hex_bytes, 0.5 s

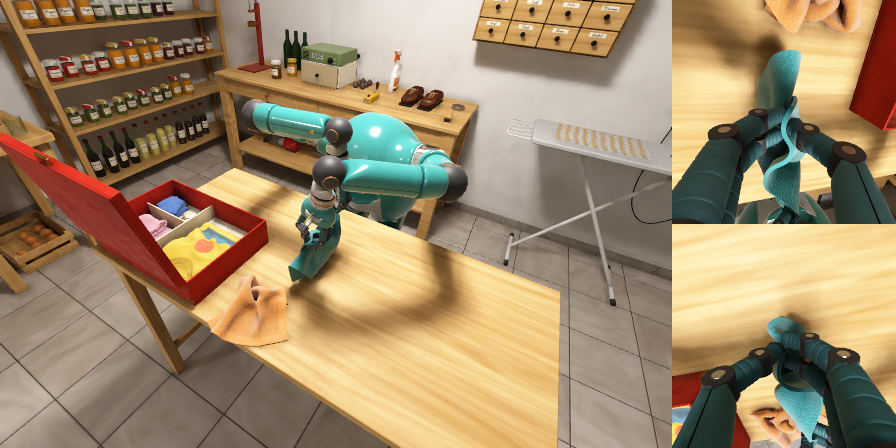R 25 559 767, 1 100 -3, 79 -3 -61, 0, tips 0 -9 145, 12 5 147, -12 4 146. L -39 565 622, -18 97 15, -85 -23 47, 0, tips 0 10 146, 12 -5 147, -12 -7 148. Base. Camera 714, 3 63 78, 100 -5 0

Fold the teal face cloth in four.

7ED79B74683D83C5CDFFF8008008008008008008008008007FA7B473D88389863AFFF800800800800800800800800800800800800
